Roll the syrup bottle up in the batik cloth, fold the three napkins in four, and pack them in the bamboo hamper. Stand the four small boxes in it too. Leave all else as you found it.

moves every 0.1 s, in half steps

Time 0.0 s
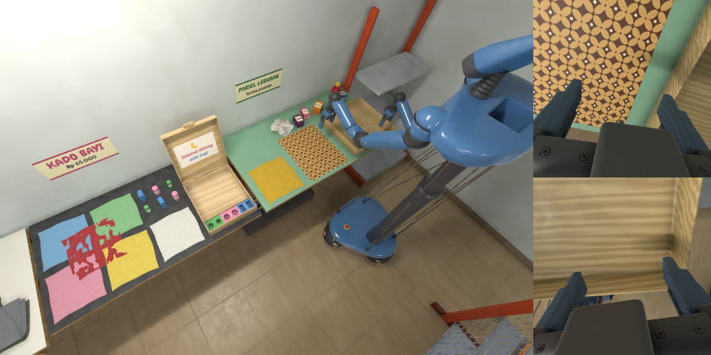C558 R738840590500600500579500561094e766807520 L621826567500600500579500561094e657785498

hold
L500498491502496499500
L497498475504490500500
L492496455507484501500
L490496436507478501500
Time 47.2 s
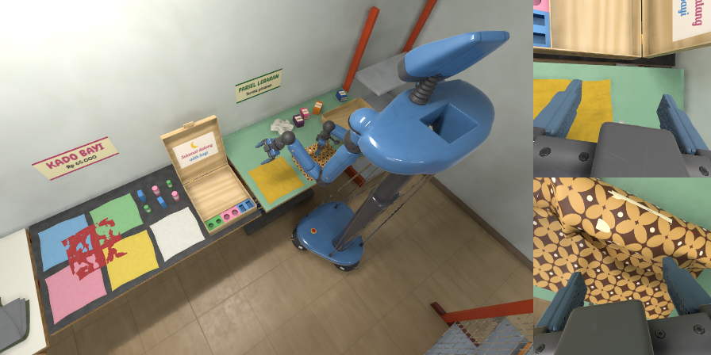C558 R609848530497600503536498593094e685805500 L506801477439579511466463587093e597805443

R489500514501464497500
R490500516501464497500
R490500516499464498500
R490500516499464498500
R488500517499464498500
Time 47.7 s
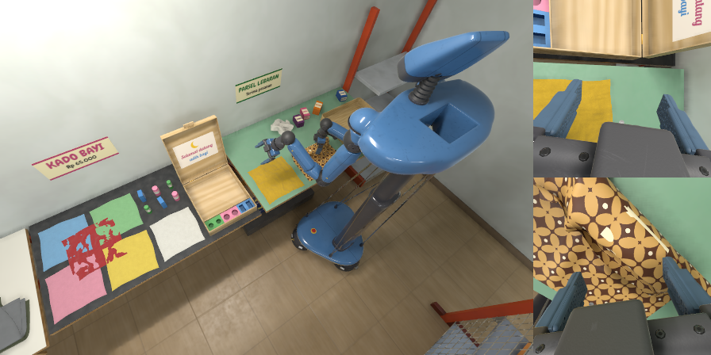C558 R607849534498600502506498600094e681804503 L506801477440579510466463587093e597805443

R488500517499464498500
R489500514499464498500
R491500513499464498500
R491500513499464498500
R493502512501464497500
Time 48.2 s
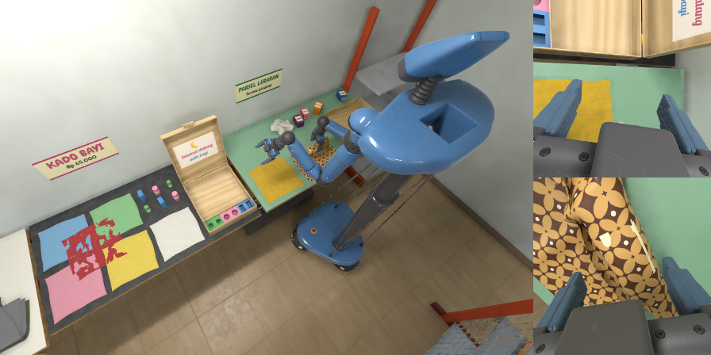C558 R604849538499600500471500596094e676802505 L506801477439579511466463587093e597805443

R493512512501464497500
R494526511499466498500
R497536508500476500500
R497542504501484502500
R500542500
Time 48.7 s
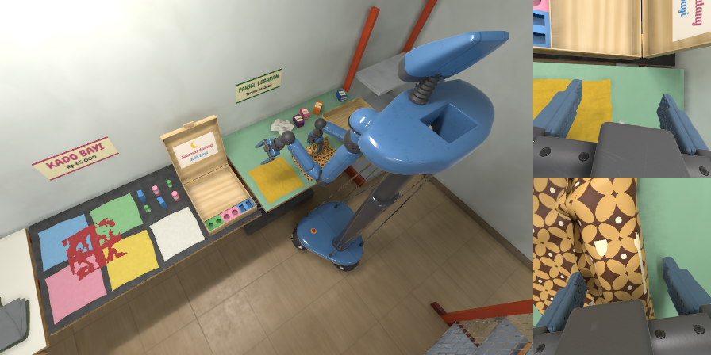C558 R602858540500600500446500584094e675801507 L506801477440579510466463587093e597805443

R500536500
R500526500
R500516500
R500508500500500500500
hold
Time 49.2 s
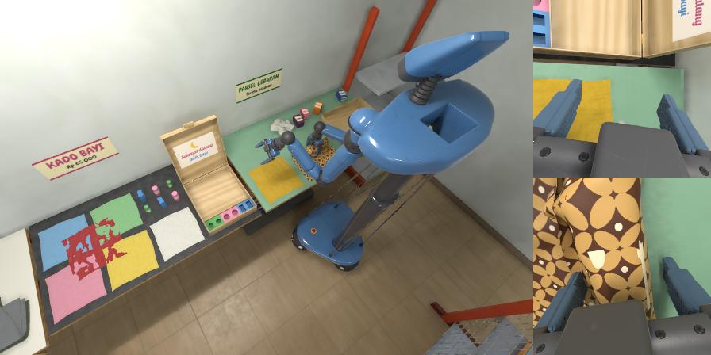C558 R602863540500600500446500584094e675801507 L506801477439579510466463587093e597805443

hold
R500498500500500500495
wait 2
R502500499500500500495
R502500499500500500495
R500498500500500500495
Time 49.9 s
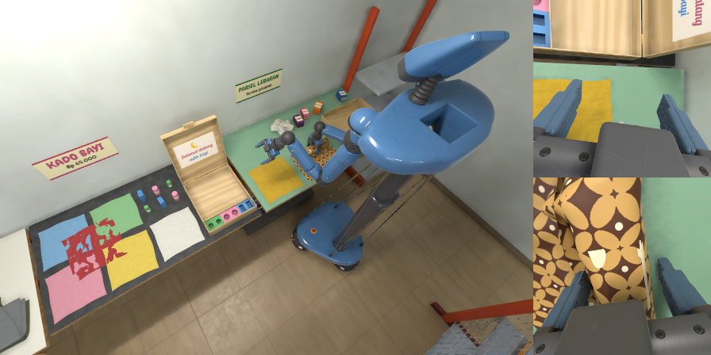C558 R602863540500600500446500584084e675802507 L506801477440579510466463587093e597805443

R500498500500500500495
R500500500500500500495
R500500500500500500495
R500500500500500500495
R500500500500500500495
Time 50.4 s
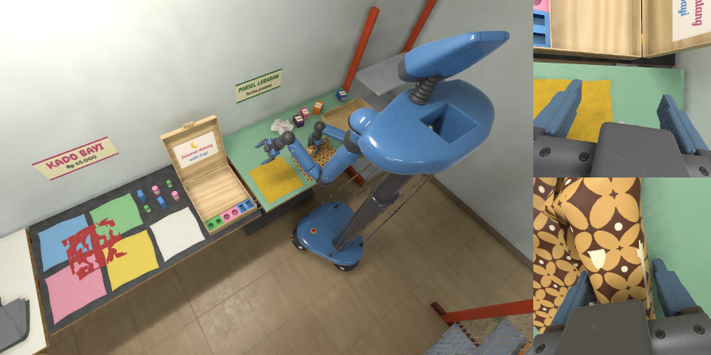C558 R602863540500600500446500584071e675801507 L506801477439579510466463587093e597805443

R500500500500500500495
R500498500500500500495
R500498500500500500495
R500500500500500500495
R500500500500500500495
hold
R500500500500500500495
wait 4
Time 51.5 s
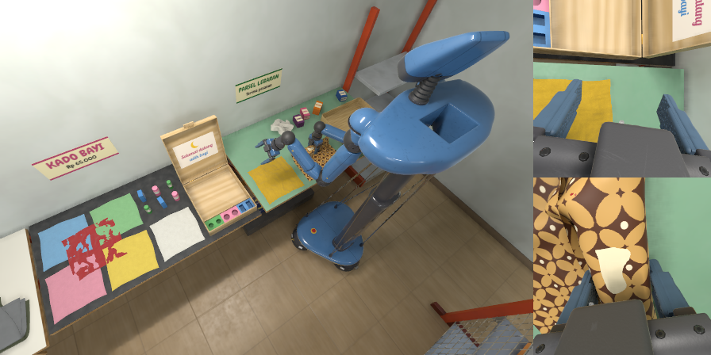C558 R602863540500600500446500584062e675801507 L506801477439579511466463587093e597805443

R498498501504500503500
R499496503508500507500
R498494505514500511500
R496492506519500513500
R494490507522500514500
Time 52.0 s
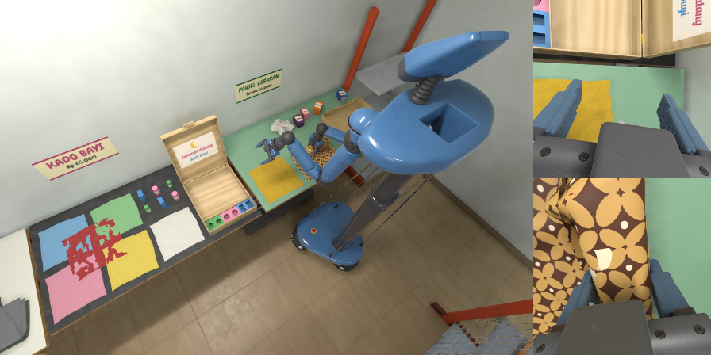C558 R602863541494599510447488584062e679803504 L506801477440579510466463587093e597805443

R494490507522500514500
R496492506523500516500
R495492504523500516500
R496492506523500516500
R494494507523500516500
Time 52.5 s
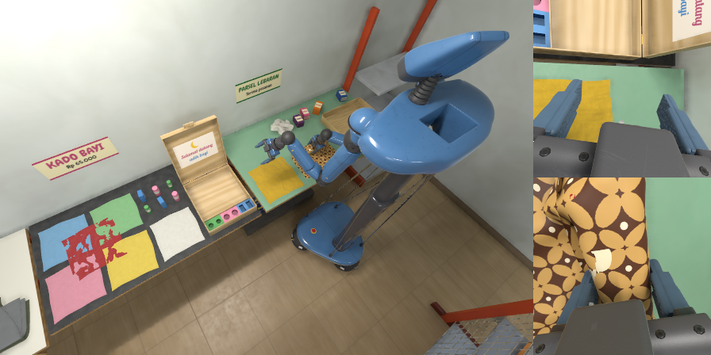C558 R600861543480593531450463579062e688805499 L506801477440579510466463587093e597805443

R496494506523500516500
R496494506523500516500
R496496506524500513500
R496496506524500513500
R496496506523500516500
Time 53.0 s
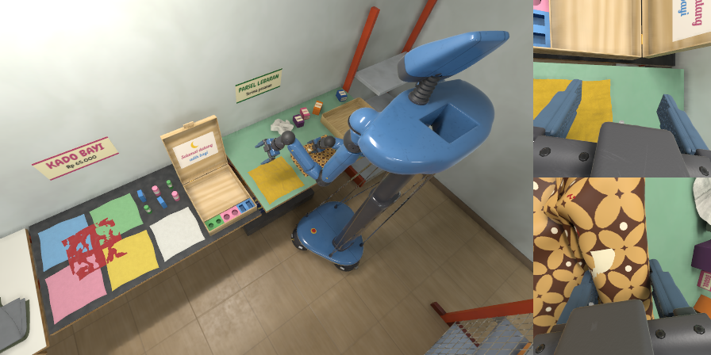C558 R599861545469581550457441568062e695806496 L506801477440579510466463587093e597805443

R496496506523500516500
R496496506525500515500
R496496506525500515500
R497494504522500514500
R497496504519500513500
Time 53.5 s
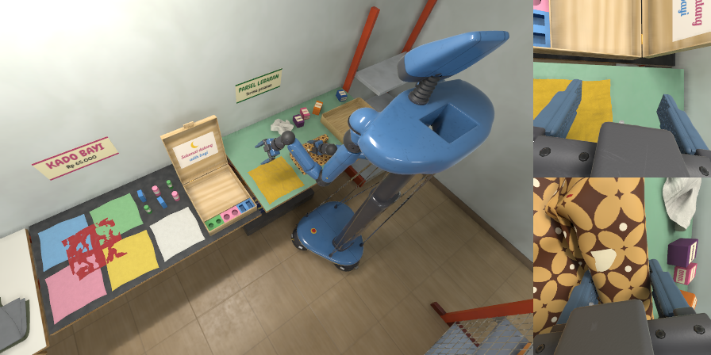C558 R598861547459563566466422553062e699806495 L506801477440579510466463587093e597805443

R497496504516500510500
R499498503512500507500
hold
hold
hold
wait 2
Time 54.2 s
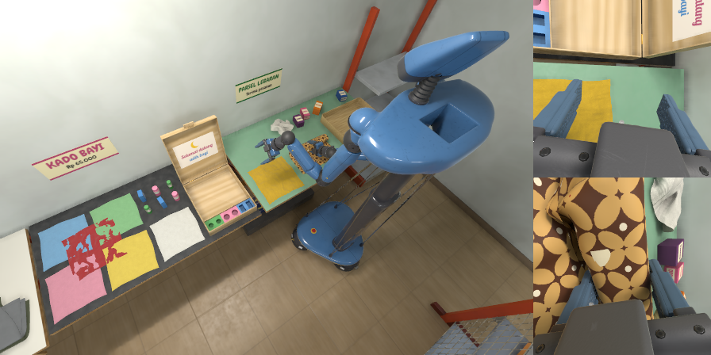C558 R597861548455555571471416546062e699806495 L506801477440579510466463587093e597805443

hold
R501496497503500501500
hold
R502496499
hold
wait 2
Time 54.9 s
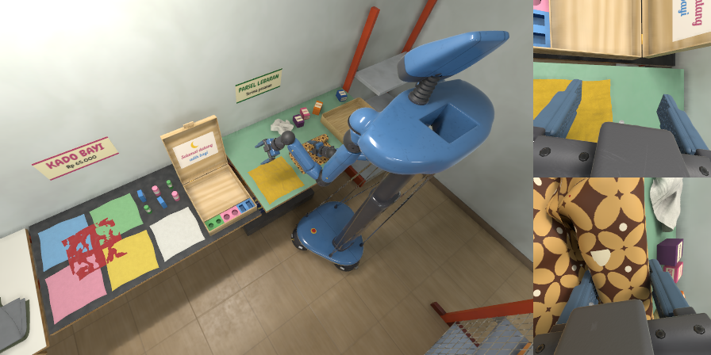C558 R597861548455554571471416546062e700806495 L506801477440579510466463587093e597805443

R500498500500500500510
R498496501500500500516
R499492503
R497488504501500502524
R499494503
